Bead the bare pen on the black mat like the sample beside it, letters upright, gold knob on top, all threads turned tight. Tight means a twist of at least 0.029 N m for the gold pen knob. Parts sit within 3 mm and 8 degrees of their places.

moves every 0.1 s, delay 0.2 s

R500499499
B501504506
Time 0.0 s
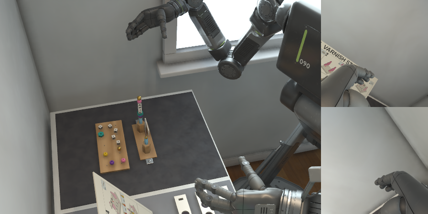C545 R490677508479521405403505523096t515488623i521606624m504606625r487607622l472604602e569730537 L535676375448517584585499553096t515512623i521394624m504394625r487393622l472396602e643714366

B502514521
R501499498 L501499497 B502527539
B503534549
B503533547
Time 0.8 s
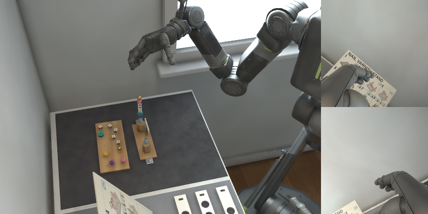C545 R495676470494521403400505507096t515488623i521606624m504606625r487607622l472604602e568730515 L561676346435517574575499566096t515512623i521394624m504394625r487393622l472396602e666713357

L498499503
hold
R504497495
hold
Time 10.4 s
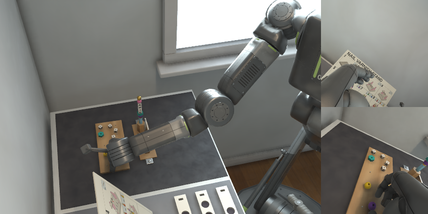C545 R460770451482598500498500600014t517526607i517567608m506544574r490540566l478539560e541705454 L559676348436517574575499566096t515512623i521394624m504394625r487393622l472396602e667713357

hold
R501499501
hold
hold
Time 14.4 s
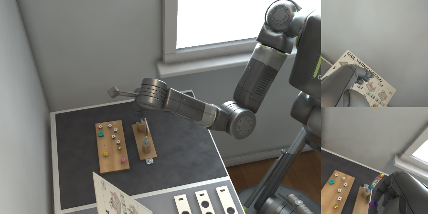C545 R484723464483598499496500600003t518533606i519559608m506544567r490541560l478540554e558716452 L559676348436517574576499566096t515512623i521394624m504394625r487393622l472396602e667714357

R508510505e508508507
R503508502e504505505
hold
hold
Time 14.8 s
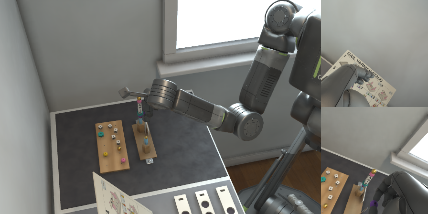C545 R490727467483599500497500600003t518533606i519559608m506544567r490541560l478540554e565721454 L559676348436517574576499566096t515512623i521394624m504394625r487393622l472396602e667714357

hold
R499501501
R499502501
R498503500e498501503
R498503500e498502504
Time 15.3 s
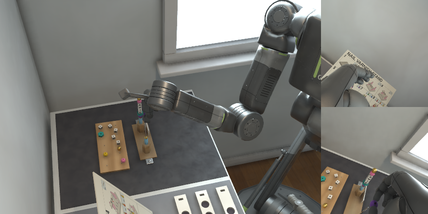C545 R490728467483599500497500600003t518533606i519559608m506544567r490541560l478540554e565721455 L559676348436517574576499566096t515512623i521394624m504394625r487393622l472396602e667713357

Re499501503
R500501501499500500500
R500501500
R501503501
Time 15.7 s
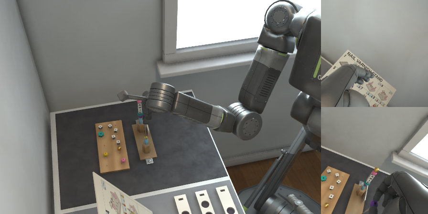C545 R489730467483599500497500600003t518533606i519559608m506544567r490541560l478540554e565722456 L559676348436517574575499566096t515512623i521394624m504394625r487393622l472396602e667714357

R501503501e500503504
R501504501e500503505
R500506501e500503506
R500508501e501504506
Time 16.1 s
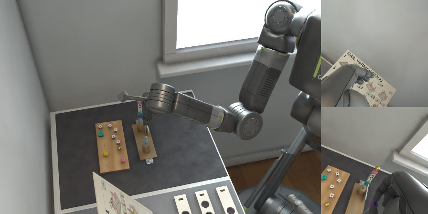C545 R489731467483599499497500600003t518533606i519559608m506544567r490541560l478540554e565722457 L559676348436517574575499566096t515512623i521394624m504394625r487393622l472396602e667714357

R500512501e502505509
R500515501e502506512
R501517501e502507514
R501518501e502508514
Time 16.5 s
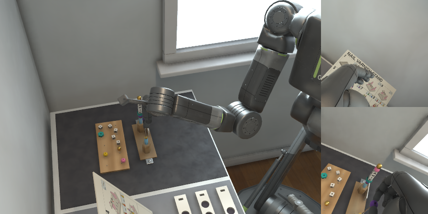C545 R489735466483599499497500600003t518533606i519559608m506544567r490541560l478540554e565724459 L559676348436517574575499566096t515512623i521394624m504394625r487393622l472396602e667714357

R501516501e501506512
R500511501e501504509
R500505500e501502505
hold
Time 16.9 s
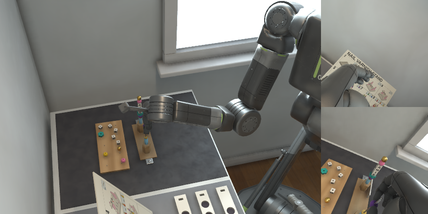C545 R489742467483599499497500600003t518533606i519559608m506544567r490541560l478540554e566727465 L559676348436517574575499566096t515512623i521394624m504394625r487393622l472396602e667714357

R501499501
hold
hold
hold
Rt500501500i500498499
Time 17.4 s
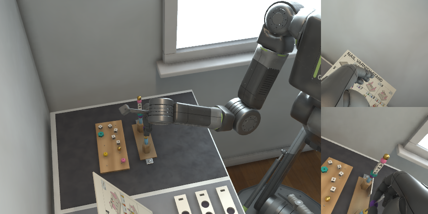C545 R489744467483599499497500600003t518533606i519559608m506544567r490541560l478540554e566727466 L559676348436517574575499566096t515512623i521394624m504394625r487393622l472396602e667714357

Rt499500500i500499500
Rt500499500i500501500
Rt500498500i500502500
Rt500497500i500503500
Rt500497500i500503500
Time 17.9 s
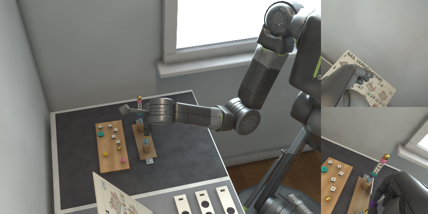C545 R489744467483599499497500600004t518533607i518559608m506544567r490541560l478540554e566727466 L559676348436517574575499566096t515512623i521394624m504394625r487393622l472396602e667714357

Rt500494500i499507500m500500503r500500502l500500502
Rt500496500m500500505r500498503l500500503
Rt499498500m500500505r500498503
Rm500500504r500499503
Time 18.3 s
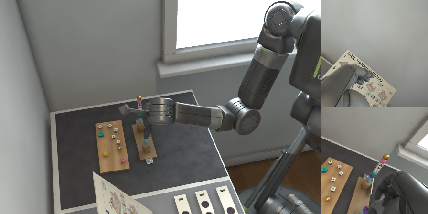C545 R489744467483599499497500600011t518528607i518564608m506544568r490541560l478540554e566727466 L559676348436517574575499566096t515512623i521394624m504394625r487393622l472396602e667714357

Rl500500502
R500499501
R500494501m500500501r500501502l501499502
R500486501e499495490
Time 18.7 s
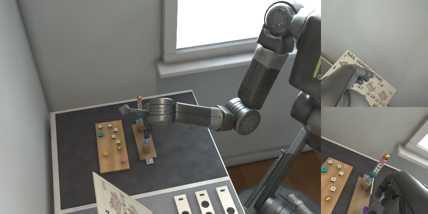C545 R489744467483599499497500600015t517526607i517568608m506543573r490539564l478540558e566727466 L559676348436517574575499566096t515512623i521394624m504394625r487393622l472396602e667714357

R499475501l500499501e498491481
R498464501e494486474
R488464505500502501500e483484481
R472474511501504502500e470484496
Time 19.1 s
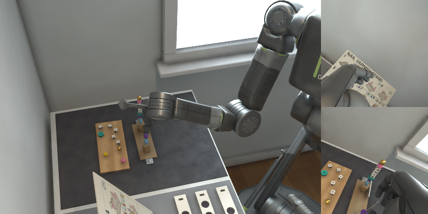C545 R488737467483599499497501600015t517526607i517568608m506543574r491540566l479539559e566725462 L559676348436517574575499566096t515512623i521394624m504394625r487393622l472396602e667713357

R458487518501505503500e464482502
R452497521500505503500e465481503
R451504520500505503500
R452510519501506504500
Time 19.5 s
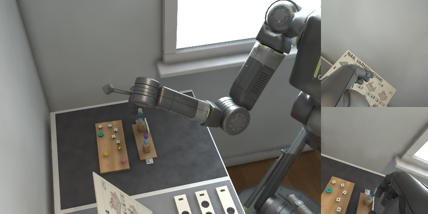C545 R476728472481598501502500600015t517526607i517568608m506543574r490540566l478539560e555718458 L559676348435517574575499566096t515512623i521394624m504394625r487393622l472396602e667714357

R456517517501506504500
R461525516500505504500e474486517
R468535514500505504500e479489518
R477543511500505504500
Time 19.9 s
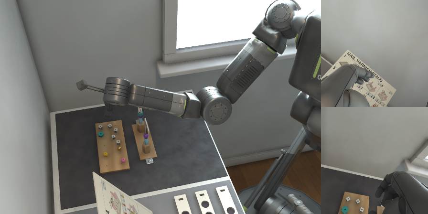C545 R456733479477597503510499599015t517526607i517568608m506543574r490540566l478539560e542710461 L559676348435517574575499566096t515512623i521394624m504394625r487393622l472396602e667714357

R486547506500505504500
R494547502500505504500
R500542500500505504500
R502535500
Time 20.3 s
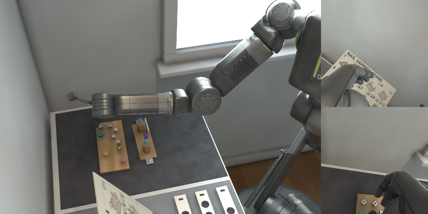C545 R447751483473596506518499598015t517526607i517568608m506543574r490540566l478539560e534706467 L559676348435517574575499566096t515512623i521394624m504394625r487393622l472396602e667713357

R501526500500502501500
R501518500
R501511500
hold
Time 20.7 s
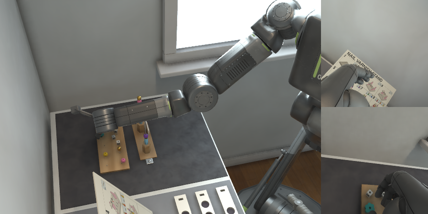C545 R447765483470595507522499598015t517526607i517568608m506543574r490540566l478539560e532704469 L559676348436517574575499566096t515512623i521394624m504394625r487393622l472396602e667713357

hold
hold
hold
R501500502500500501500
R501502503
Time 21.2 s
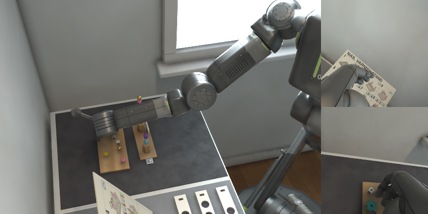C545 R447767483470595507522500598015t517526607i517568608m506543574r490540566l478539560e531703470 L559676348436517574575499566096t515512623i521394624m504394625r487393622l472396602e667713357

R501506503
R500509502499500500500
R500509500
R501507500
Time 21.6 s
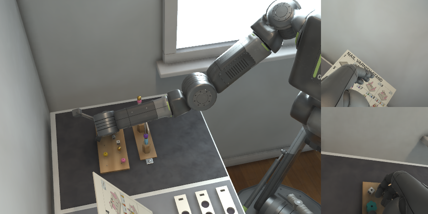C545 R447768483470595507522500598015t517526607i517568608m506543574r490540566l478539560e531704471 L559676348436517574575499566096t515512623i521394624m504394625r487393622l472396602e667713357

hold
hold
R501499500
hold
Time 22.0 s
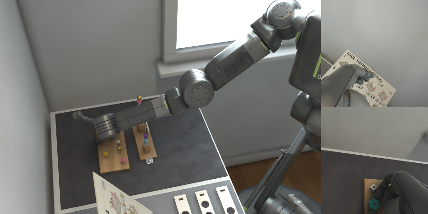C545 R447772483470595506522500598015t517526607i517568608m506543574r490540566l478539560e529702471 L559676348436517574575499566096t515512623i521394624m504394625r487393622l472396602e667713357

hold
Rt500503500i500497500
Rt500505500i500495500
Ri500495500
Ri501495500
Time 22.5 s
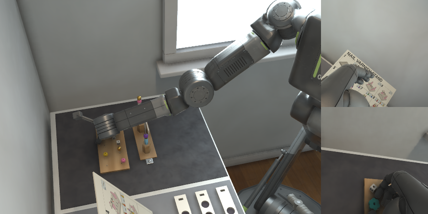C545 R447772483470595506522500598014t517527606i517567608m506543574r490540566l478539560e529701471 L559676348436517574576499566096t515512623i521394624m504394625r487393622l472396602e667713357

Ri501495500
Rt500499500i500499500
Rt500500499i500498498m500500499r500500499l501500499
Rt501501498m500500497r500500497l501500497
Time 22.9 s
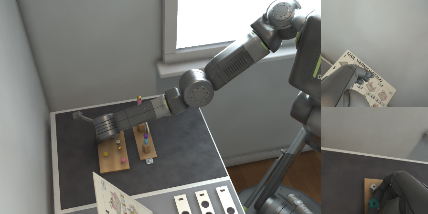C545 R447772483470595506522501598007t517531607i518561608m506543574r490540566l478539560e529701471 L559676348436517574575499566096t515512623i521394624m504394625r487393622l472396602e667713357

R501498500t501503499i501496499
R501492500m500500497r500500497l500500497
R501485500m500500497r499500497
R501478501m500500497l500501498
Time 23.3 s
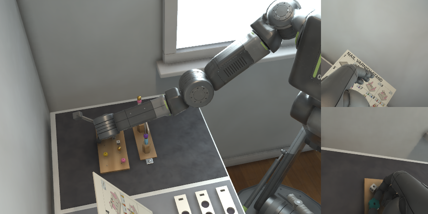C545 R447772483470595506522500598007t518531606i518561608m507543572r491540564l479539557e529701471 L559676348436517574576499566096t515512623i521394624m504394625r487393622l472396602e667713357

R501472501m500500497r500501498
R502464500i500496498r500501498l500501498
R502457500
R504453499
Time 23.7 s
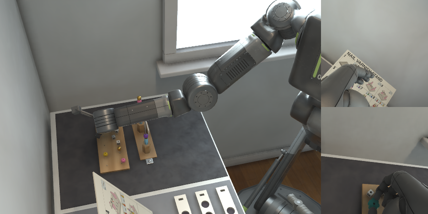C545 R446764483470595506522501598006t518531606i518561609m507544568r490540561l479540555e532705470 L559676348436517574576499566096t515512623i521394624m504394625r487393622l472396602e667713357

R507449498
R513450496
R519452493
R528459491
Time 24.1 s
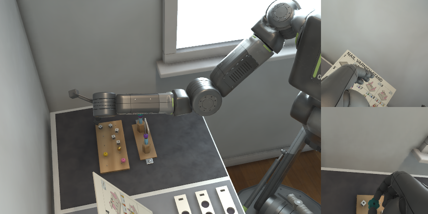C545 R448745483470595506522501598006t518531607i518561609m507544567r490541559l478541553e535707467 L559676348436517574576499566096t515512623i521394624m504394625r487393622l472396602e667713357

R535466488
R542475486501501500500
R545484484
R547492483e533516485
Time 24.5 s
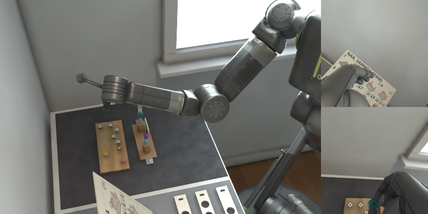C545 R458728479469595506522501598006t518531607i518561609m507544567r490541559l478541553e541710462 L559676348436517574576499566096t515512623i521394624m504394625r487393622l472396602e667713357

R546497484e536513481
R542500486e535510480
R536502488e532507482
R528505491e526505488
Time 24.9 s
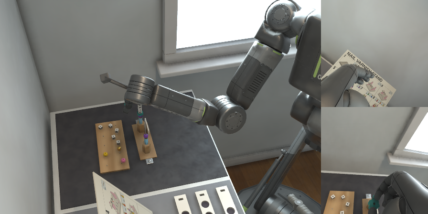C545 R477723472469595507522500597006t518531607i518561609m507544567r490541559l478541553e554716456 L559676348436517574576499566096t515512623i521394624m504394625r487393622l472396602e667713357

R521508493
R513510497
R506510499
hold
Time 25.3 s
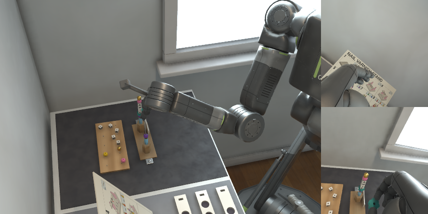C545 R489725468469595507523500597006t518531607i518561609m507544567r490541559l478541553e566719451 L559676348436517574576499566096t515512623i521394624m504394625r487393622l472396602e667713357

hold
Rt498501499m500501499r500501499
hold
R500500501e498502504
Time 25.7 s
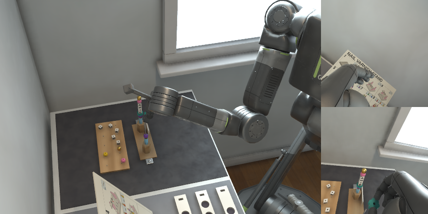C545 R491728467469595507523500597006t518531607i518561609m507544567r490541559l478541553e568720451 L559676348436517574575499566096t515512623i521394624m504394625r487393622l472396602e667713357

R498502500e497502505
R496504500e496502505
R495505500500499500500e496501504
R496505500e497501504
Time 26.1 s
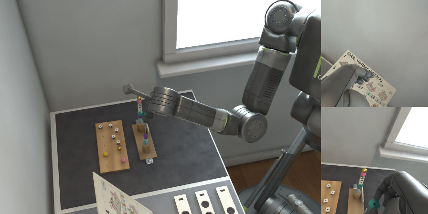C545 R491728467469595507523500597006t517531606i518561609m507545566r490542559l478541553e567721452 L559676348436517574575499566096t515512623i521394624m504394625r487393622l472396602e667714357

R497503500e498500503
R498502500e498500502
R500502500e499501501
R501502501e500502502
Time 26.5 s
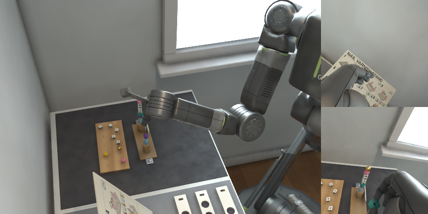C545 R489731467470595507522499598006t517531606i518561609m507545566r490542559l478541553e566721454 L559676348436517574575499566096t515512623i521394624m504394625r487393622l472396602e667713357

R501503501e500501502
R500503501e500501503
R500506501e500502504
R500508501e500504505
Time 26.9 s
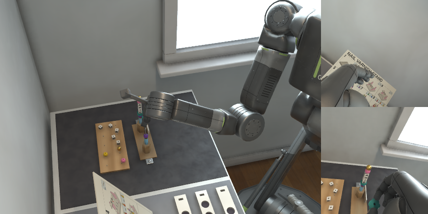C545 R489732467469595507522500598006t517531606i518561609m507545566r490542559l478541553e566722455 L559676348436517574575499566096t515512623i521394624m504394625r487393622l472396602e667713357

R501511501e501505507
R501514501e501506510
R500516501e501506512
R500517501e501506512
